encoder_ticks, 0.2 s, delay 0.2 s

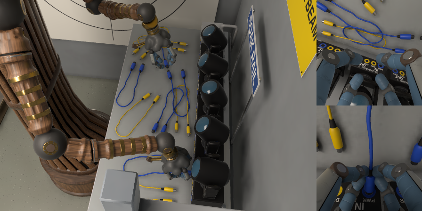R joints 70 44 -99 82 37 -61 -22, 695 -398 67, 31 0 -95, 66 72 21, 13, tips 0 -13 177, 15 4 178, 7 20 175, -15 -7 174. L joints 72 19 -101 124 13 -99 10, 562 96 256, 34 -10 -94, -83 44 -35, 43, tips 0 32 179, 31 0 178, 0 -31 178, -31 0 179. Torso joints 655. Base. Camera 632 -955 1391, -5 57 -82, 99 12 2
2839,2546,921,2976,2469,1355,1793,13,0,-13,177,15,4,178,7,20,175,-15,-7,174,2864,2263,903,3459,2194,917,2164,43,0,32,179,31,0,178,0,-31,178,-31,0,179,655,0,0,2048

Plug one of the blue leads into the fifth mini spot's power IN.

2826,2551,937,2969,2472,1362,1792,0,0,18,154,-28,0,142,0,-18,145,20,0,146,2862,2262,907,3456,2194,919,2163,43,0,32,179,32,0,179,0,-32,179,-32,0,179,655,0,0,2048
